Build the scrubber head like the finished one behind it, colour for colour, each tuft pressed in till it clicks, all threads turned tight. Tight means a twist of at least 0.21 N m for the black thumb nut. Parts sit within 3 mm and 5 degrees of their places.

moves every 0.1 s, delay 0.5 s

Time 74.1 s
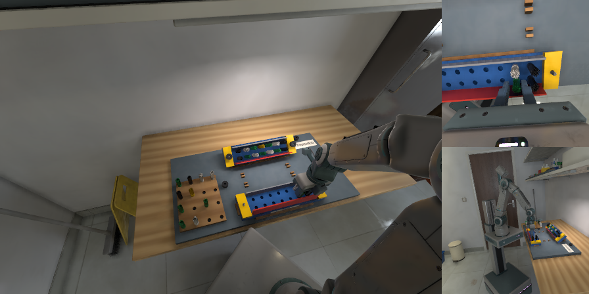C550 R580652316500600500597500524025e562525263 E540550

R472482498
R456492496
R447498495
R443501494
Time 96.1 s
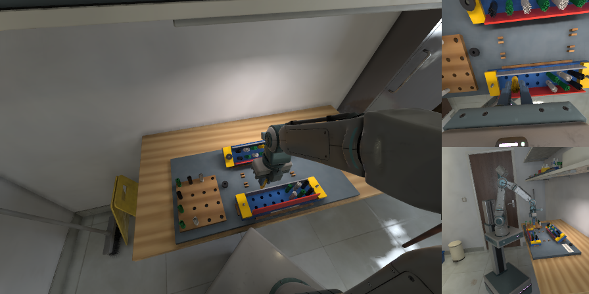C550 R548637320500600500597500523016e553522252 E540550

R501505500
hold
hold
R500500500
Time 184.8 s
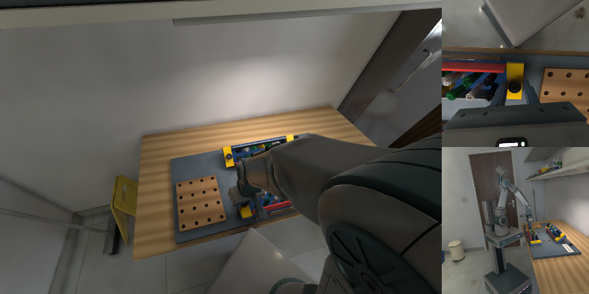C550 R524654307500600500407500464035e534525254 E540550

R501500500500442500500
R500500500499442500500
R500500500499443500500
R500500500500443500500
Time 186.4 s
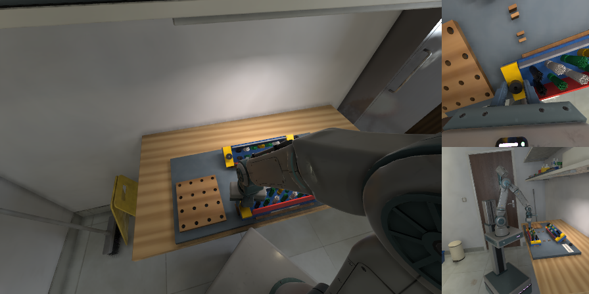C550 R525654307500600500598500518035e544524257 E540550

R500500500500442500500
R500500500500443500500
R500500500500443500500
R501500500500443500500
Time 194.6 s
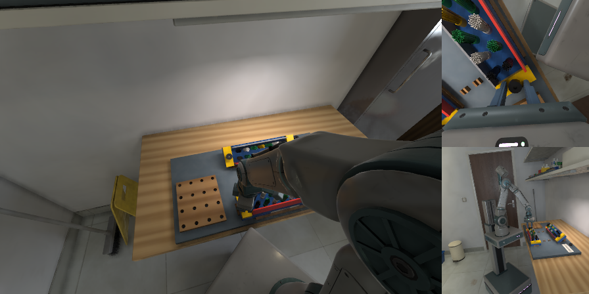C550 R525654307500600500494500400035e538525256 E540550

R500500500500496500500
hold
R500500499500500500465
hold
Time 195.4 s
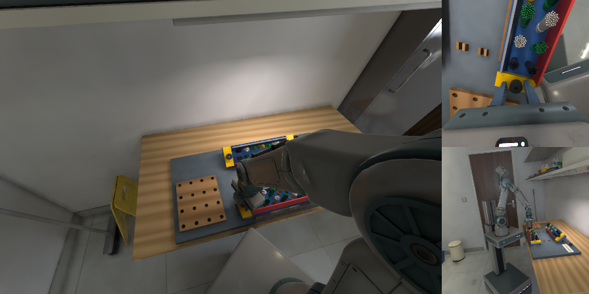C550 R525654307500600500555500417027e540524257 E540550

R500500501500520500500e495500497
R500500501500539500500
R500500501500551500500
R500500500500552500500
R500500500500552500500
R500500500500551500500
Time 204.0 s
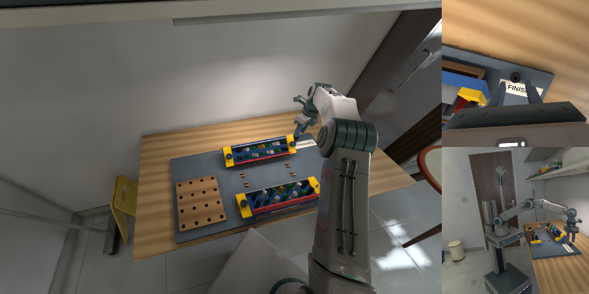C550 R603656397500600499583500555041e577575316 E540550

hold
hold
R500499500500500500460
hold
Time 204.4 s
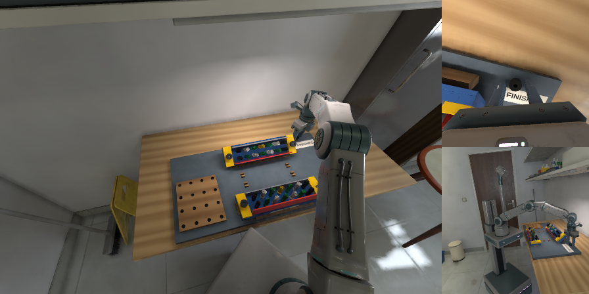C550 R603663398500600500583500555041e578579317 E540550

R500500500
hold
R500499500
R500494499
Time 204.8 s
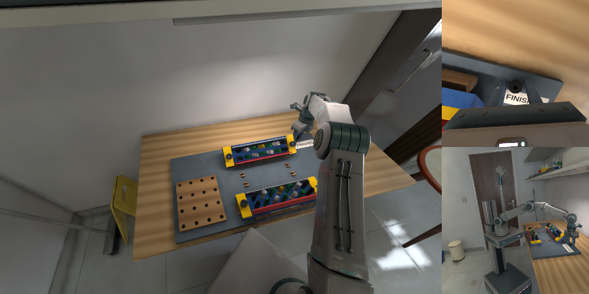C550 R603663398500600500583500555027e578579317 E540550

R500489496500499500500
R499488485500491500500
R499488472500482500500
R499488461500474500500e499455474
R499487454500469500500
R499487452500465500500
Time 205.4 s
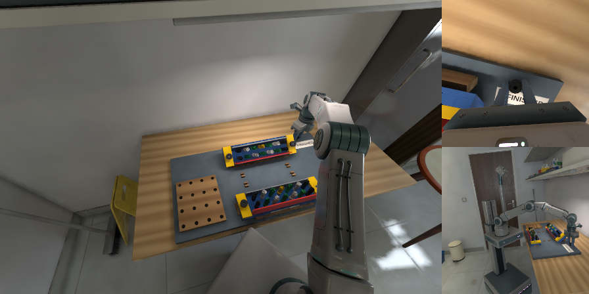C550 R603662397500600500583500555027e578577316 E540550

R499487451500462500500
R499487451499459500500
R498487451499457500500
R498487452499457501500
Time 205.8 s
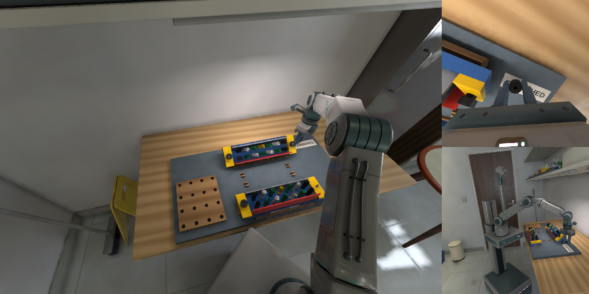C550 R602657383500600500561500579027e578561307 E540550

R498487451499457501500
R499488452499458500500
R498488452499460500500
R498487452499463500500
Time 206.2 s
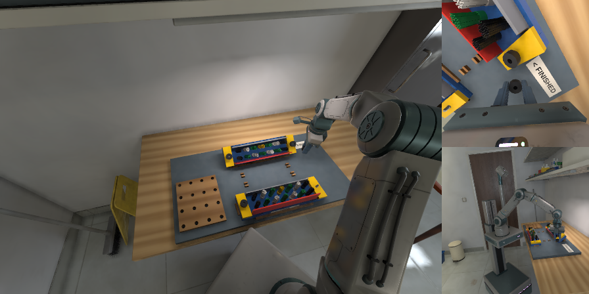C550 R602652367501600501518499598027e580546292 E540550

R498488453500466501500
R499489459500470501500
R499491466499475500500
R499494477499485500500
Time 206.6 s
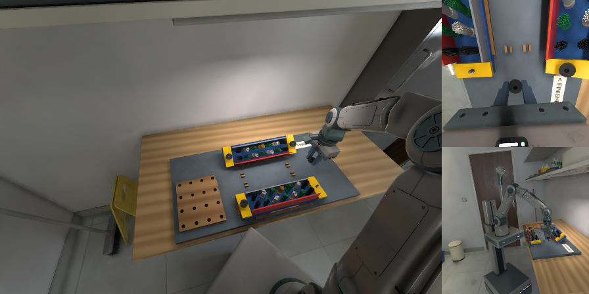C550 R601647347501600500460500592027e582535276 E540550

R499497486
R500500494
R500502498
R500502500
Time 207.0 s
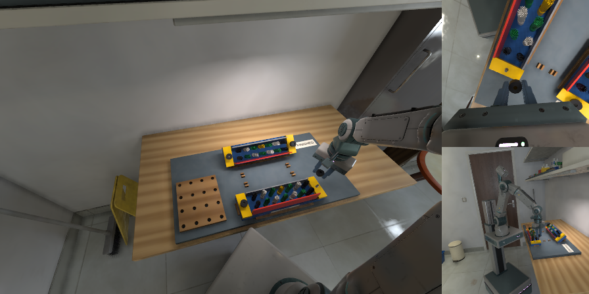C550 R600642328500600500422500562027e579528262 E540550

R500502500
hold
hold
hold
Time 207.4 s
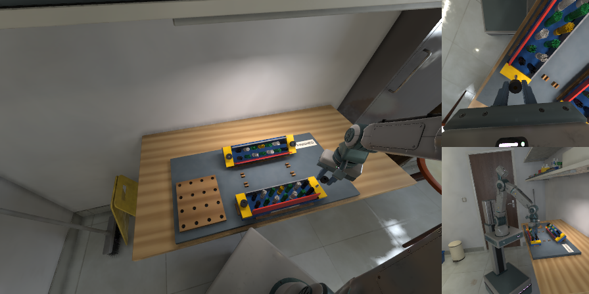C550 R600642324500600500419500558027e578527259 E540550

R501509502
R501517503
R501520503
R500516501
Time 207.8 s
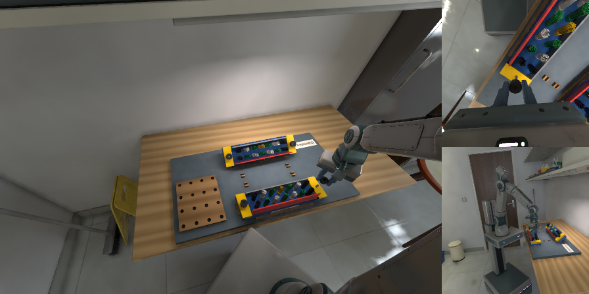C550 R600642324500600500419500558027e578527260 E540550

R500512500e501503508
R500510500
R500509500
R500508499500503500500
R500505500500522500500
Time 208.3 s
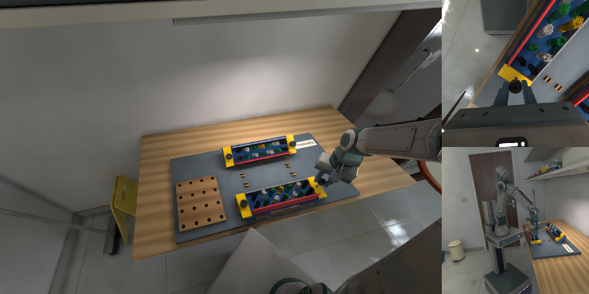C550 R600649325500600500419500558027e582530264 E540550

R500502500500544500500
R500502501500557500500
R500502501500561499500
R499502501500561499500
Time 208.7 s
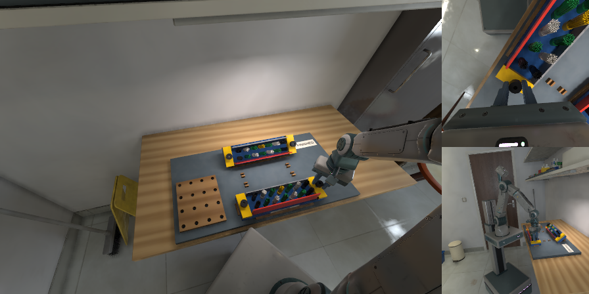C550 R600653325500600500419500559027e582531266 E540550

R499502501500561499500
R499501501500560500500
R500501501500560500500
R500501501500561500500
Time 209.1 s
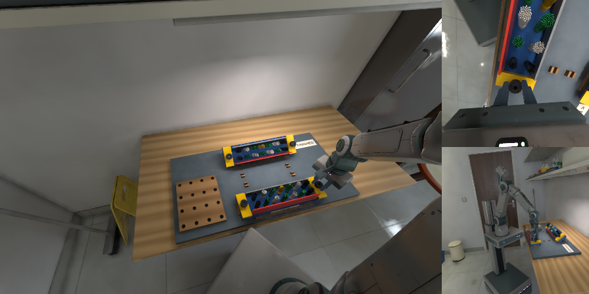C550 R600653325500600500464500593027e579531268 E540550

R500501501500561500500e485501508
R500501501500561500500
R500501501500561499500
R500501501500561500500
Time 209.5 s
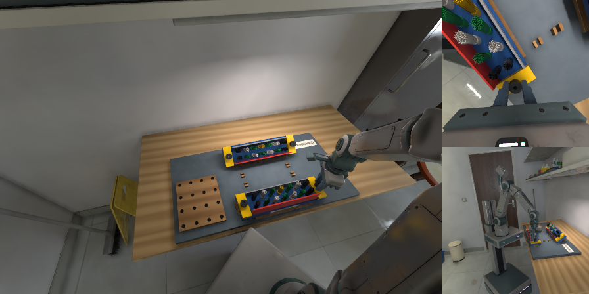C550 R600653325500600500553500585027e574530270 E540550

R500501501500560500500
R500501501500560500500
R500501501500561500500
R500501501500561500500
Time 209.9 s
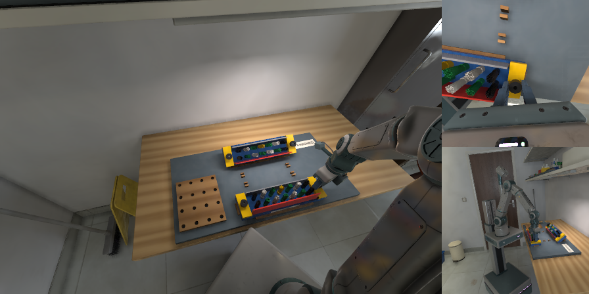C550 R600653325500600500596500528027e569530273 E540550

R500501501500561500500e484503510
R500501501500560500500
R500501501500560500500
R500501501500561500500
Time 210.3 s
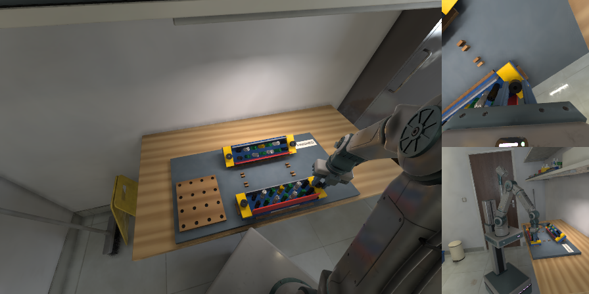C550 R600653325500600500586500449027e565531275 E540550

R500501501500561500500
R500501501500561500500
R500501501500560500500
R500501501500560500500e479509513
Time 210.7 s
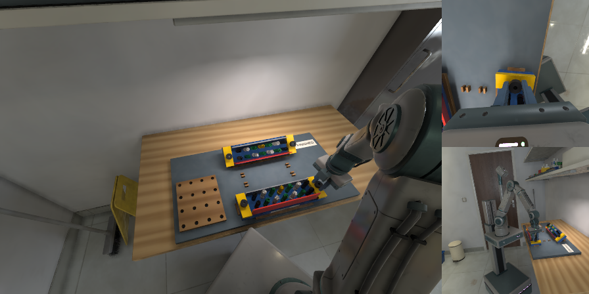C550 R600653325500600500521500402027e559532279 E540550

R500501501500561500500
R499501501500561500500
R499501501500561500500
R499501501500560501500
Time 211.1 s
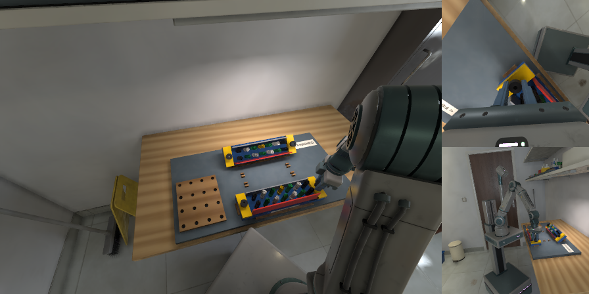C550 R600653325500600500442500419027e553534282 E540550

R499501501500557501500
R499501501500538500500
hold
hold
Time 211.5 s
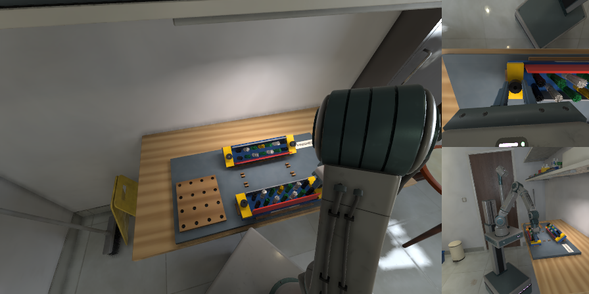C550 R600653325500600500401500488027e544538287 E540550

hold
R499500501500500501510
R499500501500500501508
hold
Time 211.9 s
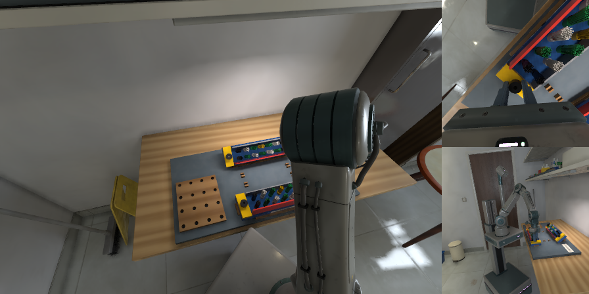C550 R600653325501600500413501550027e538542291 E540550

hold
R500500500500488500500
R500500500500467500500
R501499500500450500500
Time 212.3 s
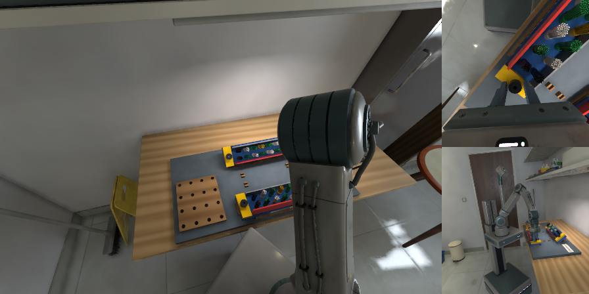C550 R600653325500600500413500550035e539542291 E540550

R501499500501444500500e518489488
R500500500501443500500
R499500499500443500500
R500500499500443500500
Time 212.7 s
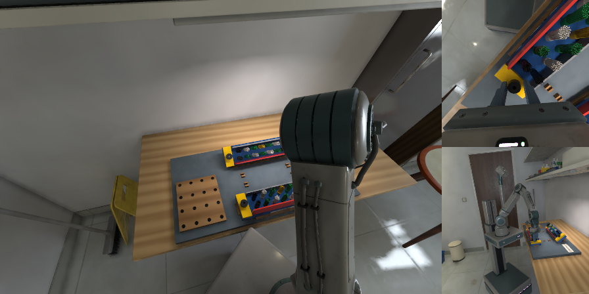C550 R600654325500600500403500524035e541540289 E540550

R501500500500443500500
R500500500500443500500
R500500500500443500500
R500500500500443500500
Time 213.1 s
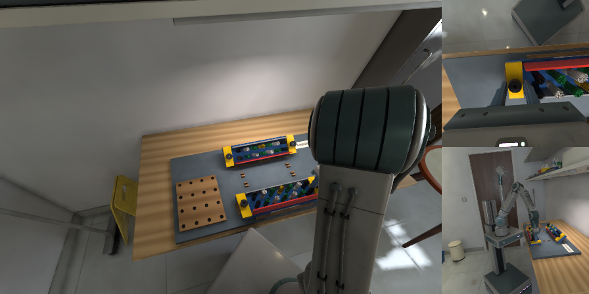C550 R600653325500600500410500457035e548536285 E540550

R501500500500443500500
R500499500500442500500
R500500499500442500500
R500500499500443500500
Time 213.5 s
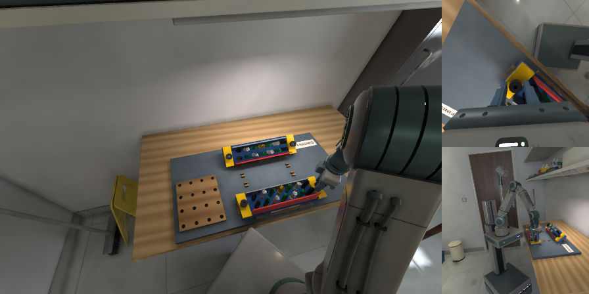C550 R600653325500600500477500403035e555533281 E540550

R500500500500443500500
R500500500500443500500
R500500500500443500500e510499496
R501500500500443500500
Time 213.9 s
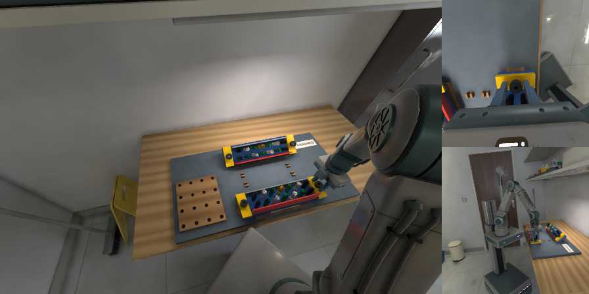C550 R600653326500600500545500411035e561532277 E540550

R500500500500443500500
R500500500500443500500
R500500499500443500500
R500500499500443500500
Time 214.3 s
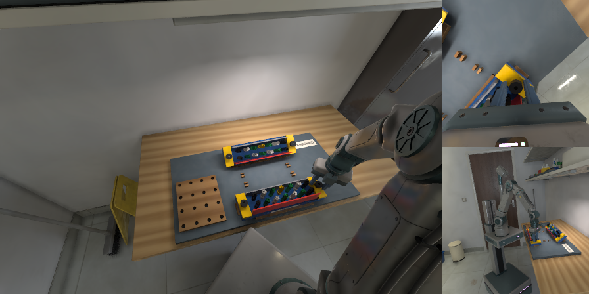C550 R600653326500600500598500478035e566531274 E540550

R500500500500443500500
R500500500500443500500
R500500500499442500500
R501500499499442500500
